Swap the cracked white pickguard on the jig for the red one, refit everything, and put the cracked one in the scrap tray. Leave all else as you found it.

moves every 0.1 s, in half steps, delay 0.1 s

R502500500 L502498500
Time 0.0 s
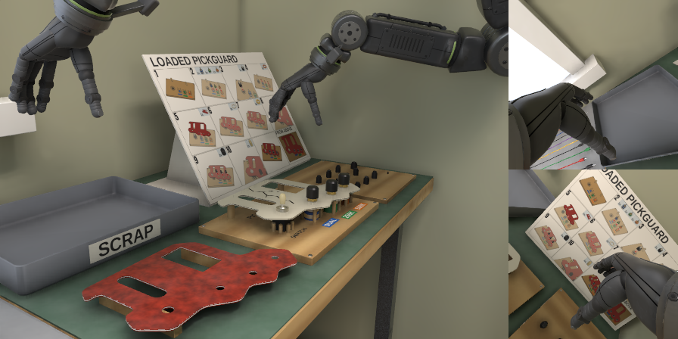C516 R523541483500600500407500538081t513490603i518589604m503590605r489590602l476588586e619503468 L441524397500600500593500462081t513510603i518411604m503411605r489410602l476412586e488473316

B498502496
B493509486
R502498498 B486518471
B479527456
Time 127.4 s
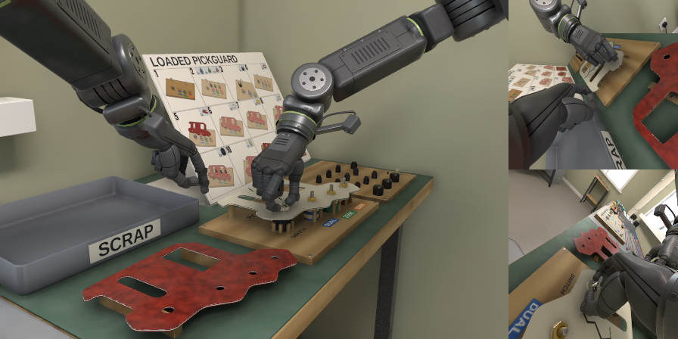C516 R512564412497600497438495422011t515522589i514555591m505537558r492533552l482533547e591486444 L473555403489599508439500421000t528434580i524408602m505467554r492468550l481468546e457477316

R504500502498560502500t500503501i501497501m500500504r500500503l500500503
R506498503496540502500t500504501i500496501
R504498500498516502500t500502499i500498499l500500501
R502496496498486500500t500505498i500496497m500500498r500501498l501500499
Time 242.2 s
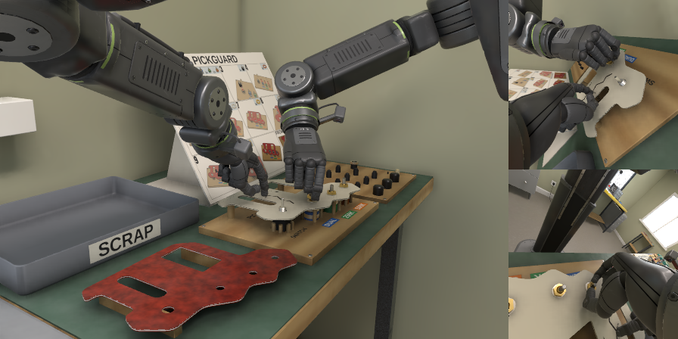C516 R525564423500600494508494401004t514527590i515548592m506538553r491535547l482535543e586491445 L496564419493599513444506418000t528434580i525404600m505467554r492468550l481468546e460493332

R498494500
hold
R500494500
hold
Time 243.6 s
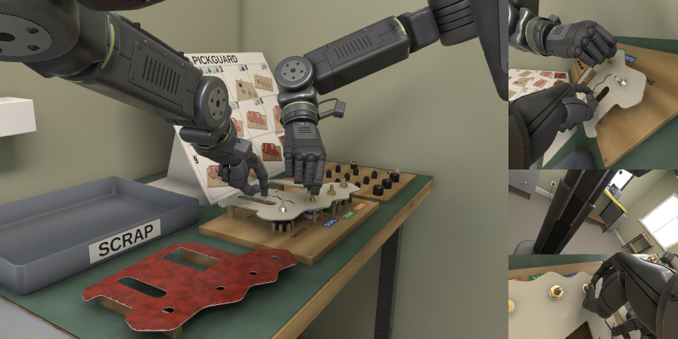C516 R525561423500600494508494401003t514527591i516547591m506538553r491536547l482535543e587489446 L496564419493599513444507418000t528434580i525405600m505467554r492468550l481468546e460493332

R500476500498504500500i501496499e501482506 Li499533505
R501474506498518500500t501507497
R505474513500538500500
R511476529508560499500i500496499
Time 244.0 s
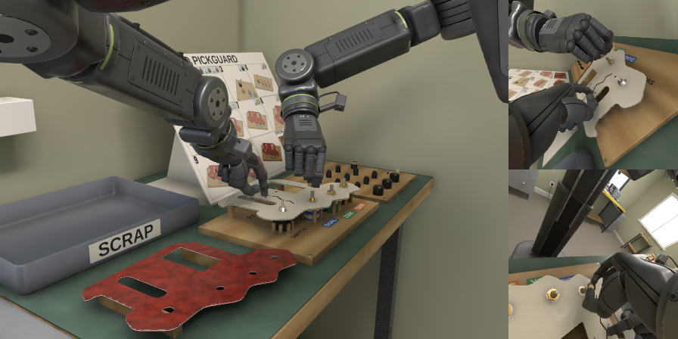C516 R525558423500600493506493400004t514526591i516547591m506538552r491536547l482535543e587487447 L496564419493599513444507418000t528434580i525405601m505467554r492468550l481468546e460493332

R517478548517576496500e578458528 Li499534505
R526482575525588493500e582442527
R532484600530596487500e572432522
R538490621532600483500e563430515
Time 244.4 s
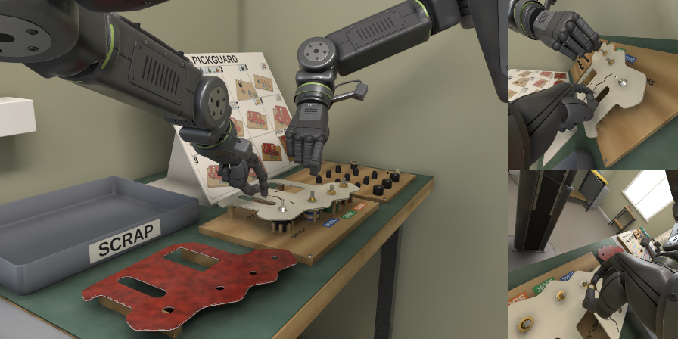C516 R527555429501600500471500404003t515526591i515547591m506538552r491536547l482535543e598481451 L496563419493599513444507418000t528434580i525405601m505467554r492468550l481468546e460493332

R540492635530602479500e545436509 L497526492
R541498643527602477500e532446503 L497514492
R543500649521604476500e524470502 L497498492
R543506651514604481500e530500503 L497484492
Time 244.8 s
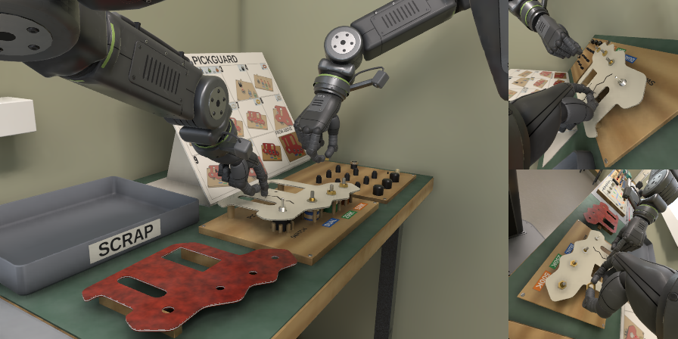C516 R533553446512599512432517429003t515526591i516547591m506538552r491536547l482535543e606471453 L496563419493599513444506418000t528434580i525405601m505467554r492468550l481468546e460493332

R546510654507604487500 L497476492i498530503e497474510
R549516652503604492500 L507476491491500507500i497526501
R549522650502604496500 L521478494495496506500i499503500
R548530640502604498500e504538500 L533486495498494504500i500486499e501494508
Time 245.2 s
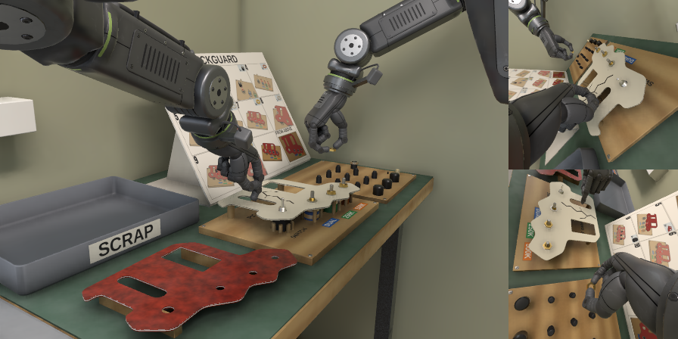C516 R540555473529596505406529482003t515526591i516547591m506538552r491536547l482535543e611471453 L495561418490599509443502418000t528436581i525432605m505467554r492468550l481468546e459490332

R545536625504604502500 L539496496500492502500i501483499e505510511
R540544599507600513500e514546499 L536506498500490500500i500487498
R533546574516594524500e528538501 L530514497500492500500i499490498
R524546543523584531500e544530499 L519520496500494500500i499491497
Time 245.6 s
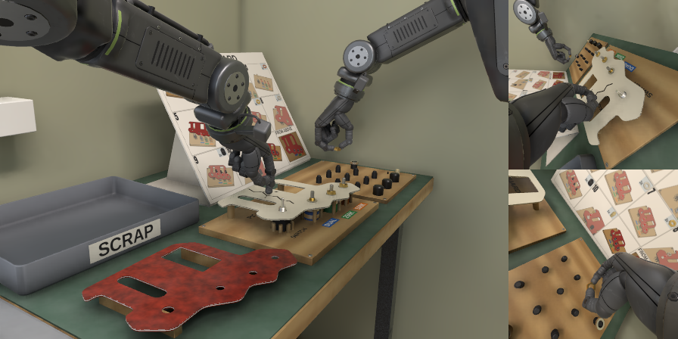C516 R547560493526596490410528534003t515526591i515547591m506538552r491536547l482535543e612476454 L500559418488599508446500416000t527434580i525417605m505467554r492468550l481468546e460490333

R516540520529570535500e546528499 L509524493
R508530501530548537500e555538496 L503524494
R503520492529526535500 L501522494i500499500
R501510492521510526500 L499522494
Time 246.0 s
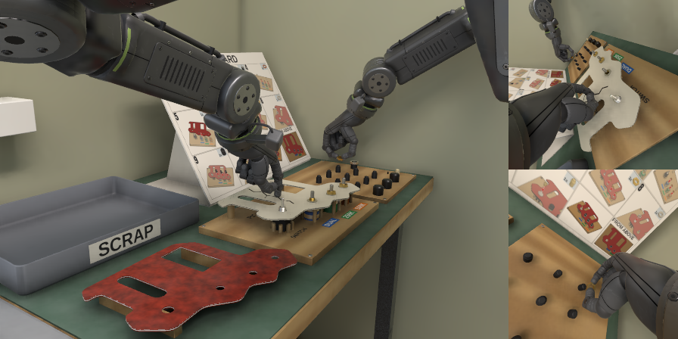C516 R550566499510599494427511568003t515526591i515547591m506538552r491536547l482535543e619481453 L502562418488599507449500414000t527434580i524408602m505467554r492468550l481468546e460493334

L498524496
R500502500507500507500 L498524498i501503501
Li502505502
Li502506502
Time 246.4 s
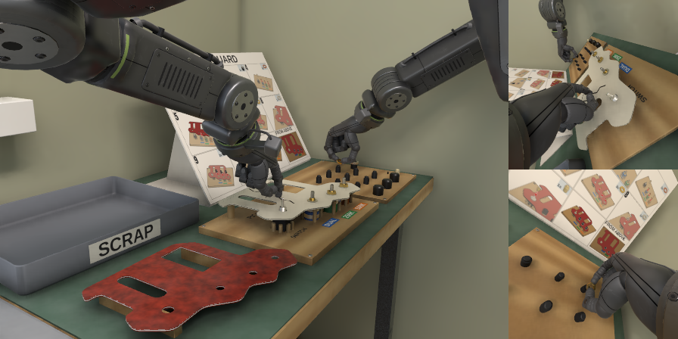C516 R549567498496600505432494573003t515526591i516547591m506538552r491536547l482535543e625485453 L503563417490599510448503414000t527434580i523403600m505467554r492468550l481468546e461494333

Li503506503
Li503508503
Li503509504
hold
